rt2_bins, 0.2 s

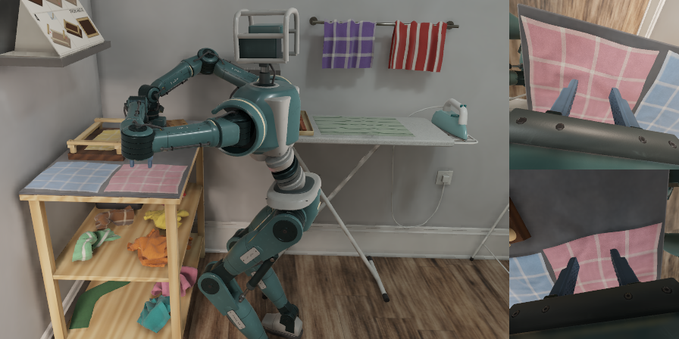R 450 64 78, 2 1 -100, -95 -30 -2, 51. L 401 219 78, 2 0 -100, 95 30 2, 51. Base. Camera -397 1448 660, 27 -88 -39, -95 -31 3

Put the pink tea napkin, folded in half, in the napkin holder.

0 124 137 119 128 130 128 137 123 137 119 127 129 128 137 128 128 128
